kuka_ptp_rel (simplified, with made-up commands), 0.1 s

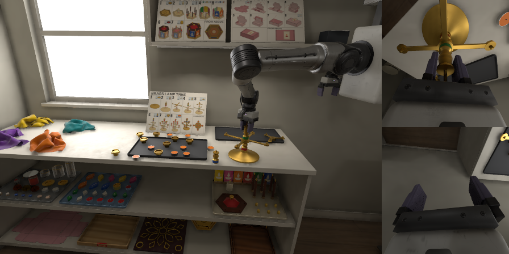R joints 75 40 -82 116 79 -94 75, 453 -149 306, 0 0 -100, 1 100 0, 94. L joints 16 90 -54 123 67 -59 -19, 291 460 167, 0 0 -100, 85 52 0, 31. Torso joints 580. Base. Camera -707 966 570, 92 -19 -35, -19 -98 1

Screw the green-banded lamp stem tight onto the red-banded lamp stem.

L: PTP_REL {A1 -0.17, A2 0.01, A3 0.14, A4 0.03, A5 -0.10, A6 0.05, A7 -11.72}
L: GRIP(20.3)
